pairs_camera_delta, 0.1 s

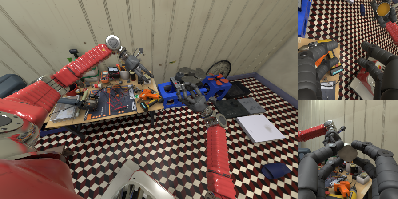R 171 -62 509, -67 -74 5, 68 -59 42, 13, tips 19 -15 145, 18 14 145, -18 16 146, -18 -17 145. L -6 -126 573, 72 59 37, 16 38 -91, 42, tips 19 31 146, 18 -27 146, -18 -27 146, -18 27 146. Camera 955, 0 -63 -78

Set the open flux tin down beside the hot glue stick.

R: position x=+0 y=+0 z=+0 grip=-13 thumb thumb_x=-1 thumb_y=+5 thumb_z=-2 index index_x=+4 index_y=-8 index_z=-3 middle middle_x=+4 middle_y=-11 middle_z=-4 ring ring_x=+4 ring_y=+14 ring_z=-5 | L: position x=+18 y=-1 z=-11 rotation rx=-4.1 ry=-0.4 rz=-7.9 grip=+4 thumb thumb_x=+0 thumb_y=+0 thumb_z=+1 index index_x=+0 index_y=-4 index_z=+1 middle middle_x=+0 middle_y=-4 middle_z=+1 ring ring_x=+0 ring_y=+3 ring_z=+1
